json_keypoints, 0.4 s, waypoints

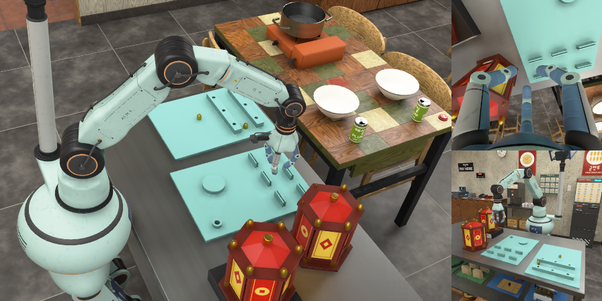R 535 -177 1049, 0 0 -100, 76 65 0, 38, tips 0 -27 147, 24 13 147, -23 14 146. Base. Camera -220 -1066 2186, 39 61 -69, 88 -47 8
{"arm": {"points": [534.6, -176.9, 1168.9, 513.0, -196.3, 1048.9, 557.4, -158.4, 1048.9], "thumb": [0.0, -27.2, 146.6], "index": [23.8, 13.5, 146.8], "middle": [-23.3, 13.7, 146.4]}, "base": [0.0, 0.0, 0.000]}

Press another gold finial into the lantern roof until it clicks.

{"arm": {"points": [532.2, -33.4, 1126.2, 510.6, -52.1, 1006.0, 554.9, -14.1, 1006.3], "thumb": [0.0, -26.4, 146.7], "index": [23.7, 13.3, 147.1], "middle": [-22.9, 13.1, 146.6]}, "base": [0.0, 0.2, 0.000]}
